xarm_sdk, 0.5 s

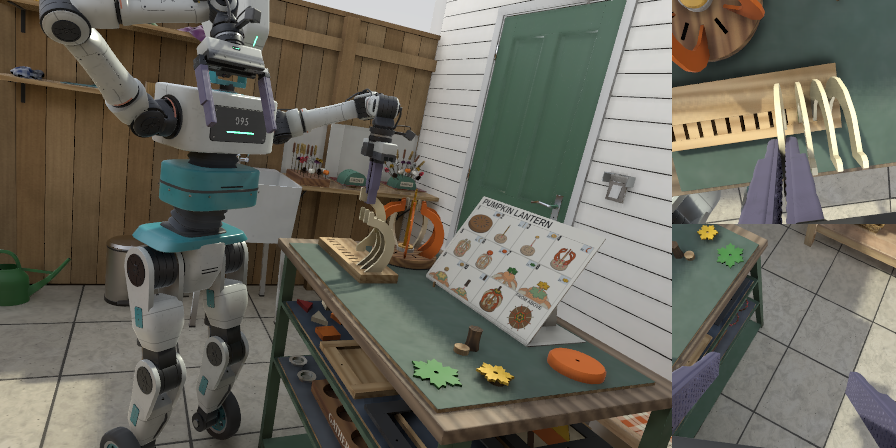R 441 -252 401, 49 -9 -87, -17 -99 0, 128. L 475 220 225, 0 1 -100, 87 -50 0, 5. Base. Camera 1191 -903 459, -57 78 -24, 77 61 16
right.set_servo_cartesian([441.5, -252.1, 401.2, 179.8, -30.1, -9.7])
right.set_gripper_position(850)
left.set_servo_cartesian([474.5, 220.3, 225.4, 180.0, -0.4, 60.2])
left.set_gripper_position(33)
base.move(0.0, 0.0, 0.0)

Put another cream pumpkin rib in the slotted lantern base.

right.set_servo_cartesian([441.5, -251.8, 401.1, 179.7, -30.1, -9.7])
left.set_servo_cartesian([491.8, 321.3, 324.4, 179.8, -1.8, 52.7])
left.set_gripper_position(0)
